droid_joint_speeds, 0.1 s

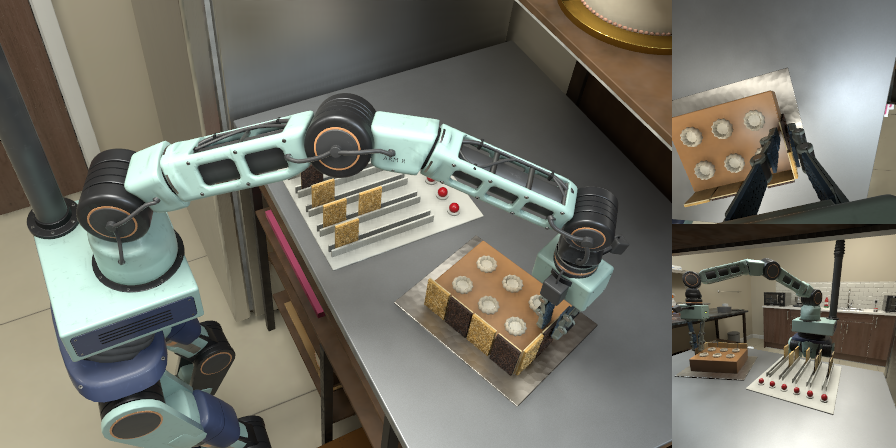R joints 25 62 -20 47 23 71 -61, 613 -363 93, 7 2 -100, 32 -95 0, 17. Torso joints 386. Base. Camera 6 -821 1140, 27 58 -77, 91 -42 1

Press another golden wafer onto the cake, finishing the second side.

[0.01, -0.07, 0.00, -0.05, -0.02, 0.12, 0.01, 0.87, 0.000, 0.000, 0.000, 0.00]
